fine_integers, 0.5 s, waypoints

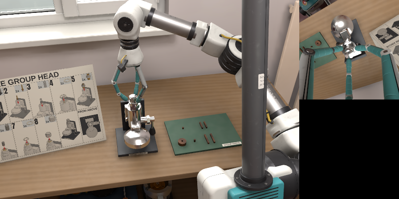R 569 180 219, 0 0 -100, 89 46 0, 37, tips 0 -25 199, 22 12 200, -22 12 200. Base. Camera -351 365 928, 76 -20 -61, -27 -96 -2
56872,18023,21929,-16254,-26861,34,3743,0,-2537,19935,2181,1222,19968,-2191,1199,20000,0,0,0

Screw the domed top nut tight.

56929,17978,21898,-15972,-27003,31,2569,0,-2037,19935,1622,904,19966,-1591,899,20000,-4,-17,2
